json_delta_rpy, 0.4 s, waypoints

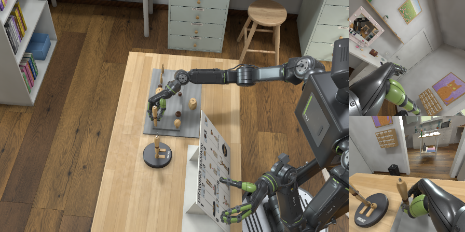R 654 -328 75, 20 68 -70, 96 -27 1, 4, tips 15 34 124, 15 61 125, 7 44 64, -10 40 58, -21 40 52. L 555 304 486, 98 -22 2, -22 -97 -9, 96, tips 15 12 123, 21 -106 124, 4 -106 125, -13 -107 122, -28 -104 102. Base. Camera 839 824 1599, -14 -60 -79, -98 20 3

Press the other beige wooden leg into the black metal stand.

{"right": {"position": {"x": 1.2, "y": 22.4, "z": 36.3}, "rotation": {"roll": -0.4, "pitch": -0.7, "yaw": 0.0}, "grip": 0.00, "thumb": {"thumb_x": 0.3, "thumb_y": 7.3, "thumb_z": -2.0}, "index": {"index_x": 1.0, "index_y": -6.8, "index_z": -2.0}, "middle": {"middle_x": 0.0, "middle_y": 1.0, "middle_z": -1.1}, "ring": {"ring_x": 0.1, "ring_y": 0.9, "ring_z": -0.9}, "little": {"little_x": 0.1, "little_y": 0.8, "little_z": -0.6}}, "left": {"position": {"x": 0.0, "y": -0.5, "z": 0.1}}, "base": {"forward": 0.0, "left": 0.1, "turn_left": 0.0}}
